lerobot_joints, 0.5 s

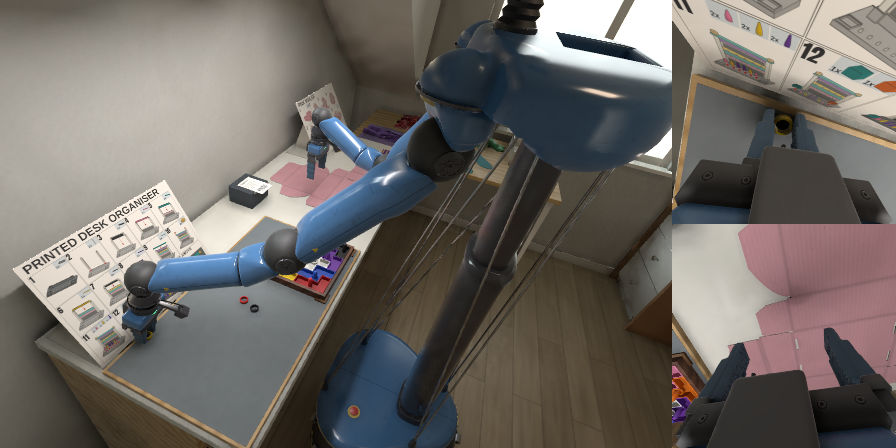R joints 16 23 86 0 -110 -16, 551 -351 139, 0 0 -100, 0 -100 0, 94. L joints 27 39 40 4 -68 -18, 625 479 34, 20 4 -98, 18 -98 0, 24. Torso joints 745. Base. Camera 51 830 869, 24 -75 -61, -91 -39 12
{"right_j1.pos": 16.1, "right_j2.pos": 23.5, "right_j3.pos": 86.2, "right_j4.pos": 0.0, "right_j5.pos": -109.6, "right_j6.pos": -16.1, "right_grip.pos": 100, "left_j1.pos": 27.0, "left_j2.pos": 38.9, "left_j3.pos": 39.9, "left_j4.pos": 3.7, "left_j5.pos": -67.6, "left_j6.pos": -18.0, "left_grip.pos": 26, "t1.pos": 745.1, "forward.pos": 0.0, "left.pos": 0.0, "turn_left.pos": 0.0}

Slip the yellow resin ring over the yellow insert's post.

{"right_j1.pos": 16.1, "right_j2.pos": 23.4, "right_j3.pos": 86.2, "right_j4.pos": 0.1, "right_j5.pos": -109.6, "right_j6.pos": -16.1, "right_grip.pos": 100, "left_j1.pos": 27.0, "left_j2.pos": 37.6, "left_j3.pos": 45.0, "left_j4.pos": 3.6, "left_j5.pos": -71.3, "left_j6.pos": -17.7, "left_grip.pos": 0, "t1.pos": 745.1, "forward.pos": 0.0, "left.pos": -0.1, "turn_left.pos": 0.0}
